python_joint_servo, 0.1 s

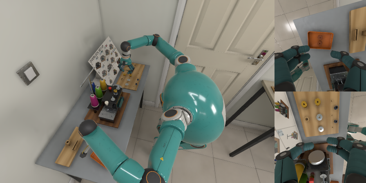R joints 106 70 -62 106 97 -97 -118, 503 -198 165, 0 0 -100, -100 1 0, 30, tips 0 -24 129, 12 23 131, -12 23 131. L joints 85 111 -55 112 -74 86 15, 422 433 171, 1 1 -100, 98 -21 1, 50, tips 0 34 131, 12 -33 132, -12 -33 132. Torso joints 370. Base. Camera 179 618 918, 17 -64 -75, -95 -30 4
right.servo_j([1.850, 1.218, -1.079, 1.853, 1.686, -1.696, -2.055])
right.gripper.move(0.030)
right.move_thumb(0.000, -0.024, 0.129)
right.move_index(0.012, 0.023, 0.131)
right.move_middle(-0.012, 0.023, 0.131)
left.servo_j([1.487, 1.939, -0.957, 1.963, -1.284, 1.493, 0.256])
left.gripper.move(0.050)
left.move_thumb(0.000, 0.034, 0.131)
left.move_index(0.012, -0.033, 0.132)
left.move_middle(-0.012, -0.033, 0.132)
torso.move(0.370)
base.move(0.000, 0.000, 0.000)

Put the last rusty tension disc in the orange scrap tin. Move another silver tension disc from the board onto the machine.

right.servo_j([1.745, 1.279, -1.087, 1.879, 1.629, -1.616, -2.152])
right.gripper.move(0.031)
right.move_thumb(0.000, -0.024, 0.130)
left.gripper.move(0.049)
left.move_index(0.012, -0.033, 0.131)
left.move_middle(-0.012, -0.032, 0.131)
